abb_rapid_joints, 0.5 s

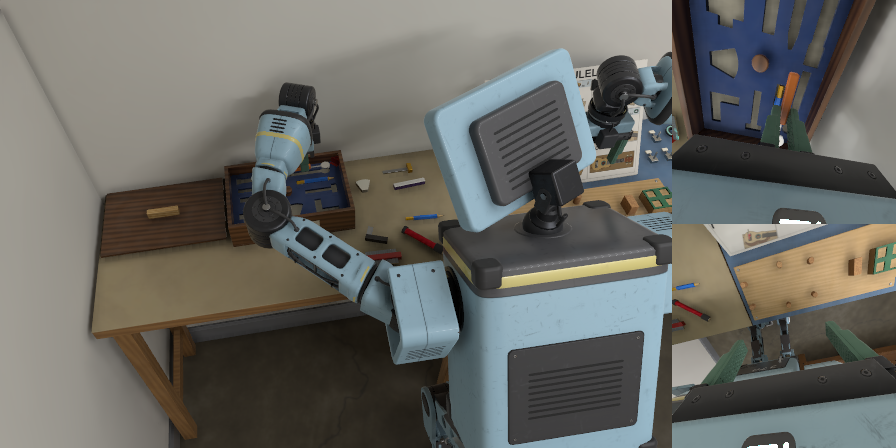R joints -2 136 82 119 -40 98 -104, 322 -174 272, 0 0 -100, 0 -100 0, 110. L joints 134 54 -90 77 -85 102 -65, 579 409 104, -1 0 -100, 100 3 -1, 11. Torso joints 331. Base. Camera -473 448 1183, 62 -7 -79, -14 -99 -3
T_ROB_R: MoveAbsJ [-2.2,136.3,81.8,118.8,-40.4,97.9,-104.3], vmax, fine, tool0;
T_ROB_R: g_MoveTo 110.0;
T_ROB_L: MoveAbsJ [134.3,53.7,-89.8,76.9,-84.9,101.9,-64.8], vmax, fine, tool0;
T_ROB_L: g_MoveTo 11.2;
Set_torso [330.8];
Set_base [0.0,0.0,0.0];

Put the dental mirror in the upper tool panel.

T_ROB_R: MoveAbsJ [-2.3,136.2,81.8,118.8,-40.4,97.8,-104.3], vmax, fine, tool0;
T_ROB_L: MoveAbsJ [130.8,50.9,-90.4,72.3,-86.9,97.6,-67.3], vmax, fine, tool0;
T_ROB_L: g_MoveTo 8.5;
Set_base [0.2,-0.1,0.0];
